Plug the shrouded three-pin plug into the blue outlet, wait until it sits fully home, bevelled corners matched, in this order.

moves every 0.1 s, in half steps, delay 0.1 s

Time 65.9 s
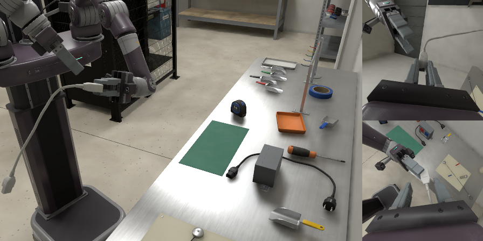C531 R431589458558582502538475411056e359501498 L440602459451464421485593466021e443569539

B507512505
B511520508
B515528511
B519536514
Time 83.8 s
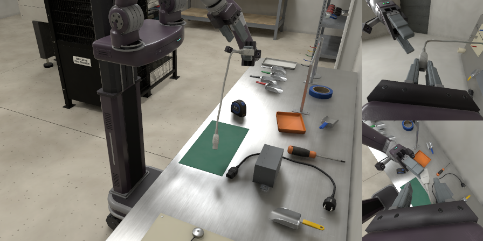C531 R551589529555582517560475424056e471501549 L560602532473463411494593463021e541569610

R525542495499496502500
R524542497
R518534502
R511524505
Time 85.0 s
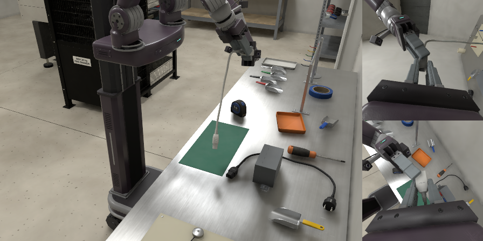C531 R558601528554583518562475426029e482507544 L560602532473463411494593464021e541569610

hold
hold
hold
hold
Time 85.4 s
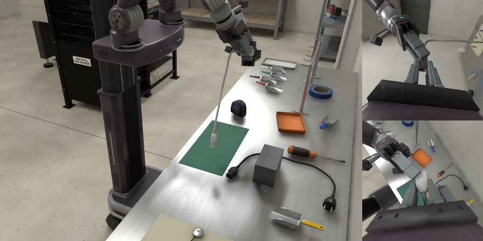C531 R558601528554583517562475426029e482507544 L560602532473463411494593463021e541569610

hold
hold
hold
hold
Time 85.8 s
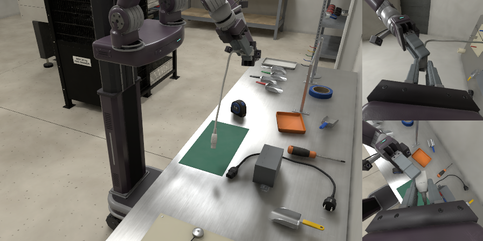C531 R558601528554583517562475426029e482507544 L560602532473463411494593463021e541569610

hold
hold
L499498502500498500529
hold
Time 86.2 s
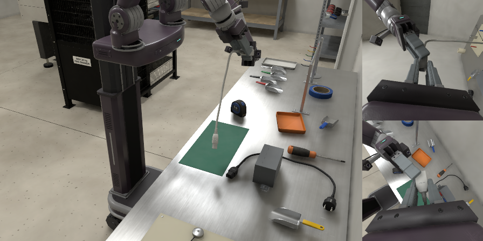C531 R558601528554583518562475426029e482507544 L560602532473463411494593463025e541569610

L497498501500500500500
hold
L498500503
L502504516
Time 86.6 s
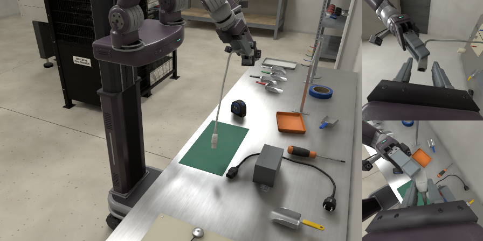C531 R558601528554582518562476426029e482507544 L560602532473463411494593464050e541569610

L508510532
L513518549
R497498501 L515524563
R492504487500504500500 L518524567
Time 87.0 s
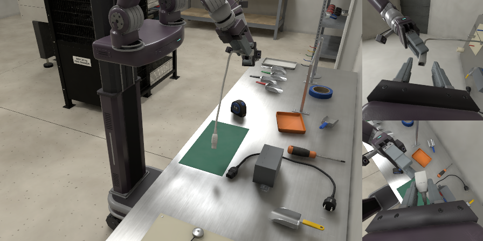C531 R558601528554582518562476426029e482507544 L562605540473464411494593464050e543570614

R482510469501512498500 L517524564
R472518445503520495500 L513520552
R464526428506524494500 L509514537
R457534413507528493500 L503506521
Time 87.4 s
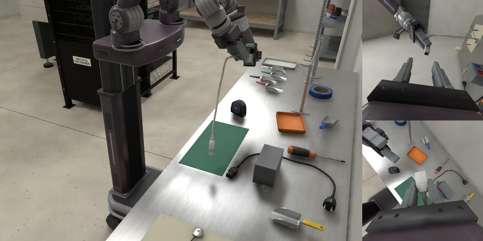C531 R554604519558581514553476419029e481507541 L566610553474463411494593463050e547573621

R455538405507532493500
R457548406507536493500 L497498501
R464558411507538493500
R471572421508538491500
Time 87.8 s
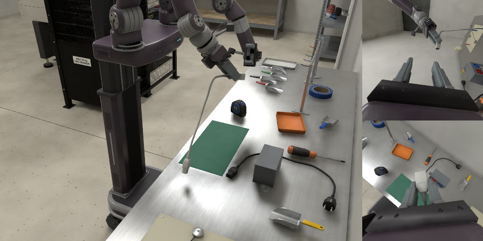C531 R545614499564576505530480407029e480513529 L566611554473463411494593463050e548574622

R481584432508538491500
R491594446508538491500
R497600457506538492500
R503602466506536492500
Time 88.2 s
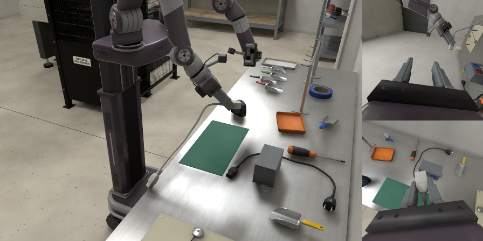C531 R542634485569572492502487401029e484527515 L566611554473463411494593464050e548574622

R506606473507534493500
R510606475507534493500
R511604476506534492500
R515596481506532492500e539598488
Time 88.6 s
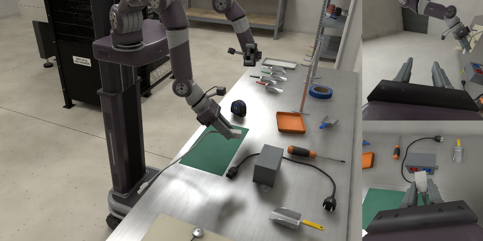C531 R544655479569569480479493402029e491549507 L566611554473463411494593464050e548574622

R520586485506528494500
R519564489503522495500
R515544496502516497500
R509522501501510498500 L498498503
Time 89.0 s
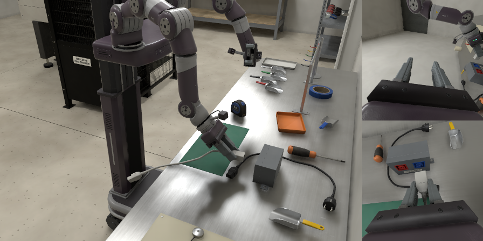C531 R548675474567567468458499409029e497568505 L566611554473463411494593464050e548574622

R502504504501504498500
hold
R501498503
hold
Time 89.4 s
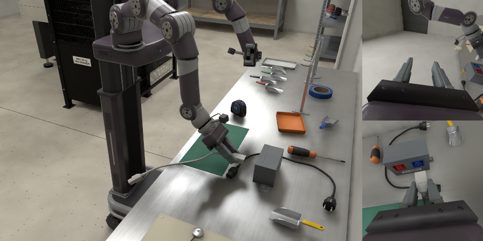C531 R549677474566567467455500411029e499571506 L566611554473463411494593463050e548574622

hold
hold
hold
hold
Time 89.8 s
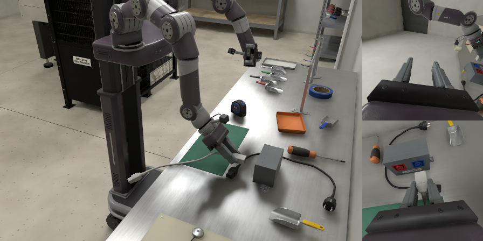C531 R549677474566567467455500410029e499571506 L566611554473463411494593463050e548574622

hold
hold
hold
R514502497
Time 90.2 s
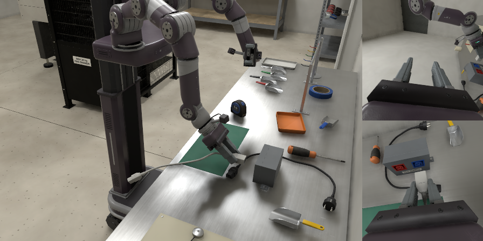C531 R549677474566567467456500410029e499571506 L566611554473463411494593463050e548574622

R529508493500498500500
R532508492
R527506492
R519500493500500500500
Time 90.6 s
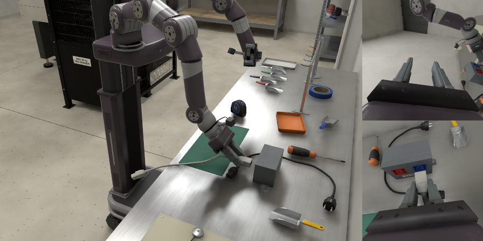C531 R555679472567567468456500410029e501574507 L566611554473463411494593463050e548574622

R509496497
R508496498
R508498498
R507498497
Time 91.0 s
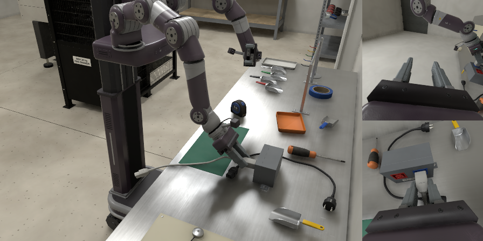C531 R557680471567567468456500410029e502575507 L566611554473463411494593463050e548574622

R507496497
R506496499
hold
hold
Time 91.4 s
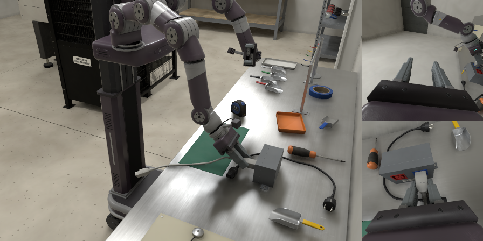C531 R558680471566568468456500410029e502576507 L566611554473463411494593463050e548574622

hold
R503498499
hold
R504496498
hold
R506496502
R506498502
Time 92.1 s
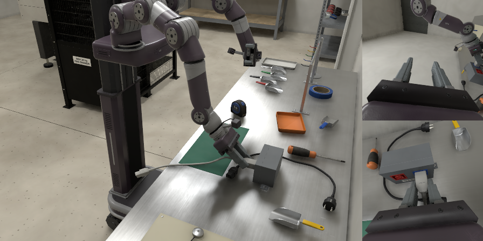C531 R558680471566568468456500410029e502576507 L566611554473463411494593463050e548574622

hold
R504498498
hold
hold
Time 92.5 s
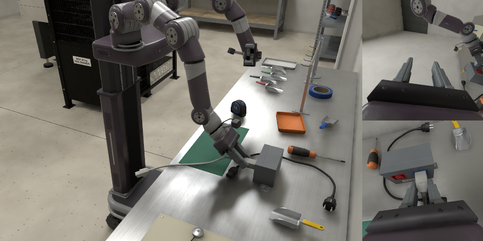C531 R558680471566567468456500410029e502576508 L566611554473463411494593463050e548574622

hold
R507496497
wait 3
R504498498
R502496497
R503496495
R504496498
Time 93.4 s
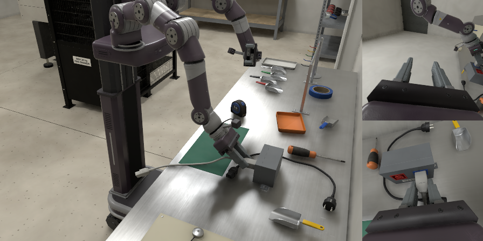C531 R558680471566568468456500410029e502576507 L566611554473463411494593463050e548574622

R506496502
hold
R506498502
R504500498
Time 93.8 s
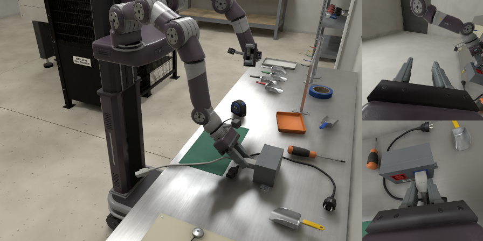C531 R558680471566568468456500410029e502576508 L566611554473463411494593463050e548574622

R503498495
hold
R499496502
R499494502
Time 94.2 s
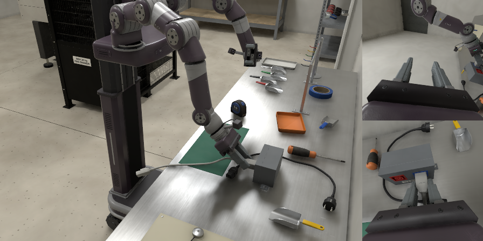C531 R559680470567568468457500410029e502576507 L567611554473463411494593463050e548574622

R502496501
R502496501
hold
hold
hold
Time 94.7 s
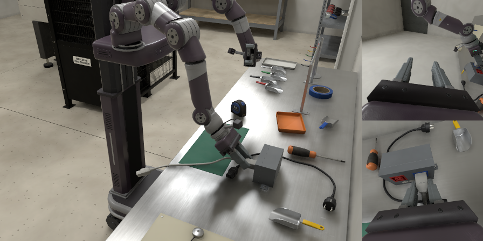C531 R559680470566568468456500410029e502576508 L566611554473463411494593463050e548574622

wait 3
R500494500
hold
hold
R506494499
R512494496
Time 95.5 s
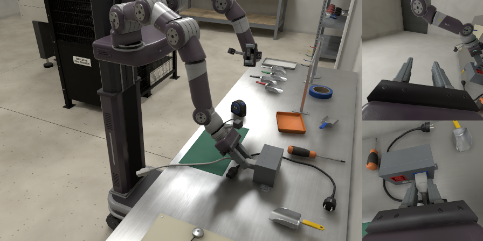C531 R559680470566568468456500410029e502576507 L566611554473463411494593463050e548574622

R517494492
R520494492
R520494492
R524494490
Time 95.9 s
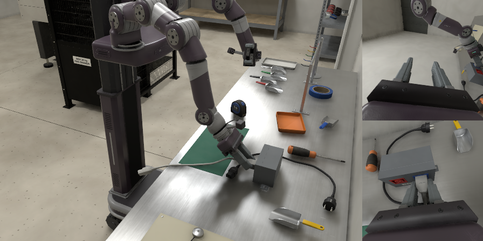C531 R561680469565569468456500410029e503577508 L566610554473463411494593463050e548574622

R525494488
R525494488
R522494488
R518494491
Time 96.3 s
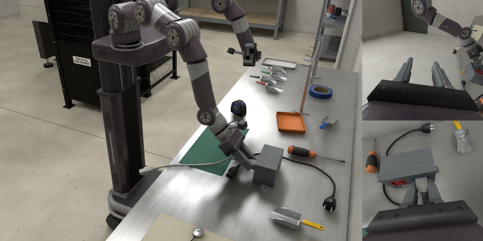C531 R562680469565569468456500410029e504578508 L566610554473463411494593463050e548575622

R512494493
R504494498
R499494502
R492494504
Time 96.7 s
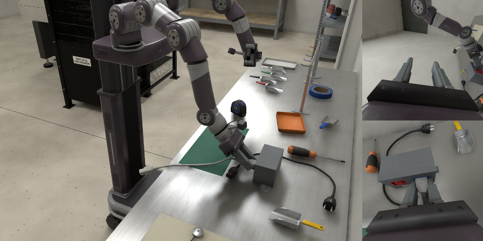C531 R562680469566568468456500410029e503577508 L566611554473463411494593463050e548575622

hold
hold
R495494504500500500500
hold
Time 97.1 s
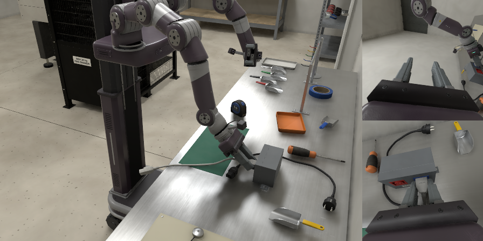C531 R562680469566568468456500410029e503577508 L567611554473463411494593463050e548574622

hold
hold
R495494504498500499524
hold
hold
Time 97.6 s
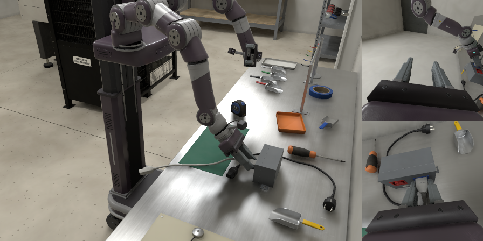C531 R562680469566568468456500410042e503577508 L567611554473463411494593463050e548574622

hold
hold
R486488507501500498500
R467470517
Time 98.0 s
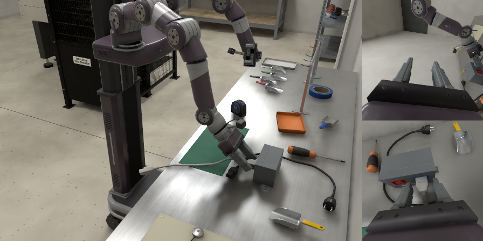C531 R562680469566568468456500410053e503577508 L566611554473463411494593463050e548574622

R454450522
R446434526
R448428528
R452428525500500500500
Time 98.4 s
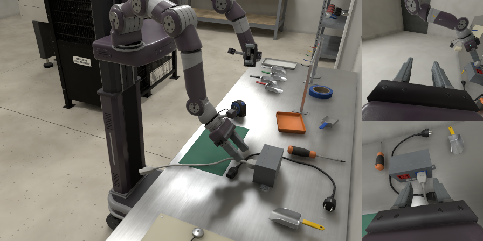C531 R554672472567567468456500410053e499564508 L566611554473463411494593463050e548574622

R462442520
R471456514
R484476509
R494490506
